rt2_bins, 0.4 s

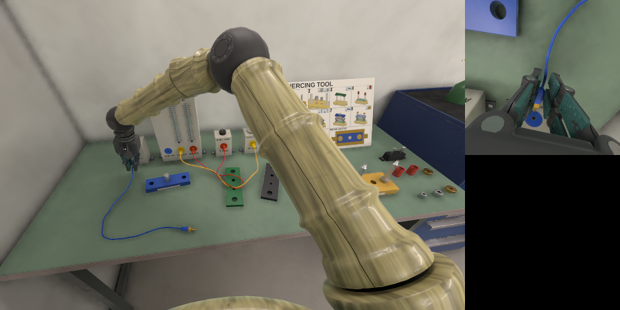R 786 321 67, 12 18 -98, -1 98 18, 14. Base. Camera 134 -11 621, 76 -10 -64, -14 -99 0

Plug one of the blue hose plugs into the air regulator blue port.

0 140 131 132 128 139 129 255 128 128 128
